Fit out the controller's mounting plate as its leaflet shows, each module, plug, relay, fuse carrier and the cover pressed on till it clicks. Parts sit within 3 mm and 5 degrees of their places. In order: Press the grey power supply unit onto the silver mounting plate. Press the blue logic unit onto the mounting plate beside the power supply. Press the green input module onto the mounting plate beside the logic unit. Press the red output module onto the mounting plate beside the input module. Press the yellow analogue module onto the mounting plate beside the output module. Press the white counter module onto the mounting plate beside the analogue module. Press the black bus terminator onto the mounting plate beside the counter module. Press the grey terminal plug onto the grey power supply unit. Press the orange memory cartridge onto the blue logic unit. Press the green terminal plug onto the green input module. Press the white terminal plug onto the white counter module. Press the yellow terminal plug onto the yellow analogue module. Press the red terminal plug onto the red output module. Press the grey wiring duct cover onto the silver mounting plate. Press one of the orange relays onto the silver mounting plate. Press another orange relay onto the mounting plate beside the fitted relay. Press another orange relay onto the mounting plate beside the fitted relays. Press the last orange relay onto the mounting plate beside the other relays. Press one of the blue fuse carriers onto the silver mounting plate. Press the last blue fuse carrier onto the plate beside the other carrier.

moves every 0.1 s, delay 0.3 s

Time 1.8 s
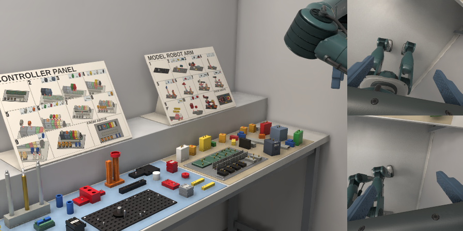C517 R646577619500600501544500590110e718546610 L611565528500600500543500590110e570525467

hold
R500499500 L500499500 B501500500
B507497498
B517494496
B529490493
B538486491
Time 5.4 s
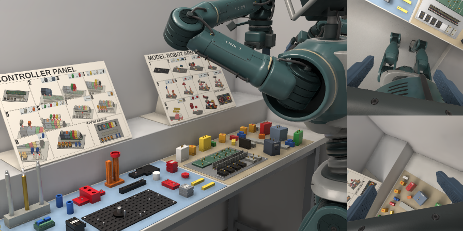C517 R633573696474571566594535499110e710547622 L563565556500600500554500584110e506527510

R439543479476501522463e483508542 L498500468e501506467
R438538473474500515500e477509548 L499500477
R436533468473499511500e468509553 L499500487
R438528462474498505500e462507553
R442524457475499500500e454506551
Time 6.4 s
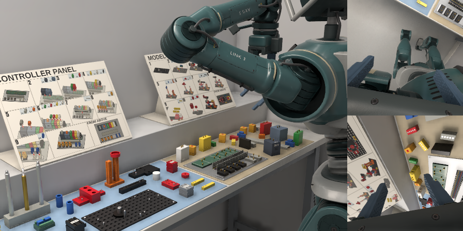C517 R572616667438578508557552436068e677562666 L561565533500600499553500585110e506531487

R554535479495516469500e488501505
R564532489498515472500
R561524495500512477500
R546516497500509484500
R525508499500505491500
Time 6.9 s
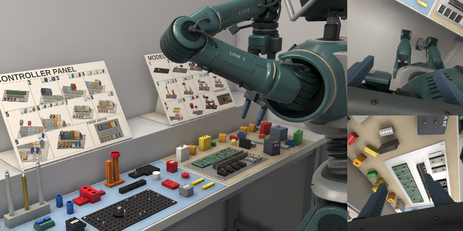C517 R579630648475597499555513418068e663564672 L561565533500600499553500585110e506530487

R510503500
hold
hold
hold
R500502500
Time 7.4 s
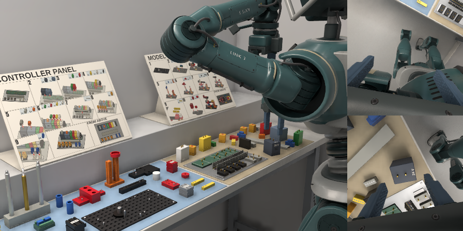C517 R599637646500600500545501411068e667564671 L561565533500600499553500585110e506530487

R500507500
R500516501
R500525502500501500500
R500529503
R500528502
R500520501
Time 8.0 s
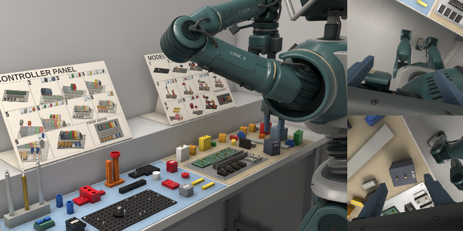C517 R599642647500600501545500411068e666565671 L561565533500600499553500585110e506530487

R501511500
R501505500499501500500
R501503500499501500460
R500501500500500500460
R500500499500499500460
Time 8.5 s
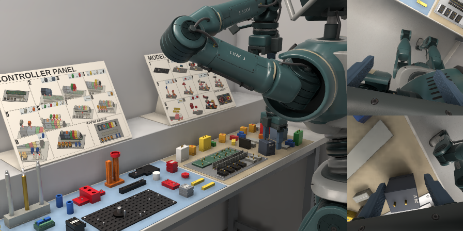C517 R600653648500600501544501410068e663568672 L561565533500600499553500585110e506530487

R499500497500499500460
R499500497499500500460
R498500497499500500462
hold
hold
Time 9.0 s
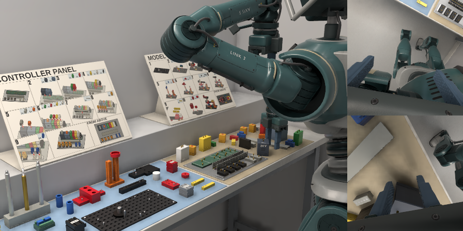C517 R600654648500600501543501410038e663568672 L561565533500600499553501585110e506530487

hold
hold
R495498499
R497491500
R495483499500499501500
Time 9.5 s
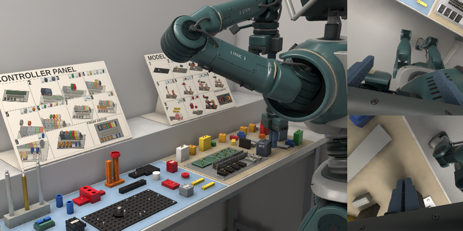C517 R600654647501600500543500410000e663568672 L561565533500600499553501585110e506530487

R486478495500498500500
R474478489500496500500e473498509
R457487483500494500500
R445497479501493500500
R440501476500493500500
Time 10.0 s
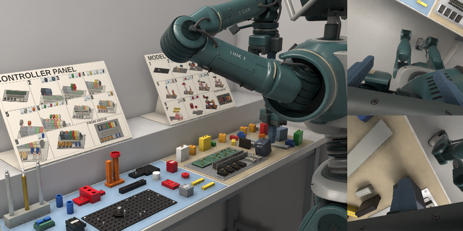C517 R596646646501600500545500411000e658567674 L561565533500600499553501585110e506530487

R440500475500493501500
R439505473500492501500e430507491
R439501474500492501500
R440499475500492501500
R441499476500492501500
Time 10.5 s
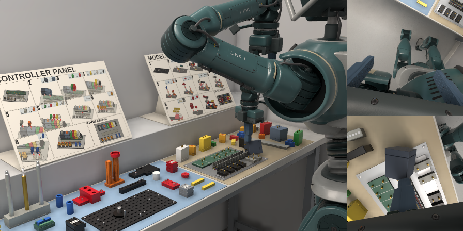C517 R569644635501600500555500417000e628571676 L561565533500600499553501585110e506531487

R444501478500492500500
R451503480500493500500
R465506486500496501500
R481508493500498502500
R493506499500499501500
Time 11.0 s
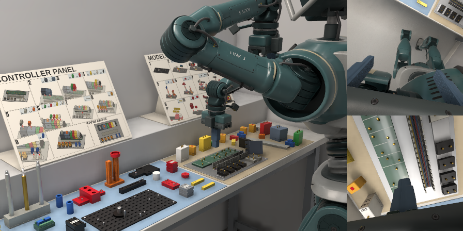C517 R537644621501600500567499426000e596573664 L561565533500600499553501585110e506530487

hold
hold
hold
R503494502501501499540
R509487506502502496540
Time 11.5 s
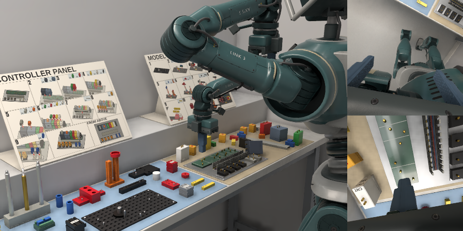C517 R527647617500600500570500429000e587575657 L561565533500600499553500585110e506530487

R520485514502506491540
R533488522503510485540
R543493528503513479540
R549496531502515476536
R551497532500516475500
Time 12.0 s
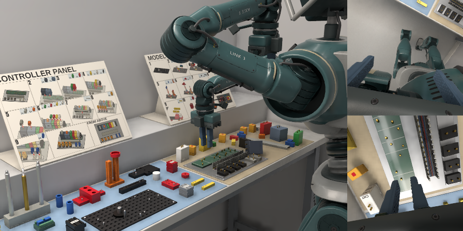C517 R535641623513599503564493423030e590572660 L561565533500600499553500585110e506530487

R551497531499516475500
R546498528498514477500e517499510
R538498523497511481500e512491508
R525498515497508487500e507491505
R512499507499504493500e501495501
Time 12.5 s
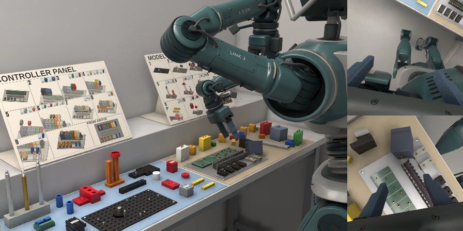C517 R560640637551586494535473410066e598572665 L561565533500600499553500585110e506530487

R505500503e499496500
Re500499500
R500500500500500500500
hold
R501501500
